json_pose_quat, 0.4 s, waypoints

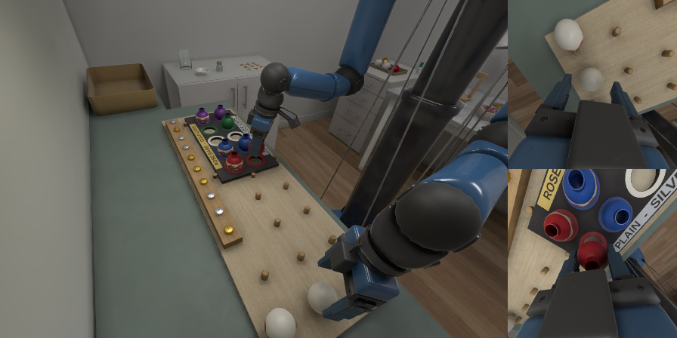R 409 -285 80, 7 -12 -99, -86 -51 0, 53. L 606 116 99, 16 -18 -97, -75 -66 0, 75. Base. Camera 836 130 511, -53 -53 -66, -74 67 7
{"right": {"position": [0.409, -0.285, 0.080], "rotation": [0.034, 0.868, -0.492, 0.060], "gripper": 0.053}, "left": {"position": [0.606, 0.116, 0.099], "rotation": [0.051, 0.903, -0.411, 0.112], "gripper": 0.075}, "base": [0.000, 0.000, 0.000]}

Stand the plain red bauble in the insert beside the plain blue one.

{"right": {"position": [0.408, -0.284, 0.070], "rotation": [0.033, 0.868, -0.492, 0.059], "gripper": 0.047}, "left": {"position": [0.606, 0.117, 0.089], "rotation": [0.051, 0.903, -0.412, 0.112]}}
